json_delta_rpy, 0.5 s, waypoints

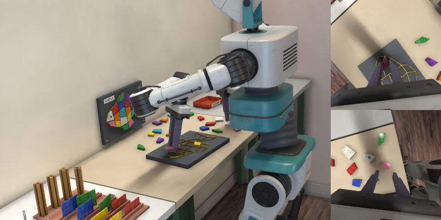R 261 -234 60, -4 -8 -100, -91 42 1, 51. L 369 116 65, 13 16 -98, 82 -57 1, 26. Base. Camera -524 1591 751, 50 -81 -30, -86 -51 -8

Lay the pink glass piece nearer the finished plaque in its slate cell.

{"right": {"position": {"x": -5.2, "y": -24.3, "z": -17.1}, "rotation": {"roll": -1.2, "pitch": -0.2, "yaw": -10.0}}, "left": {"position": {"x": -26.1, "y": 9.3, "z": -9.0}, "rotation": {"roll": 0.3, "pitch": 0.5, "yaw": 4.1}, "grip": 0.16}}
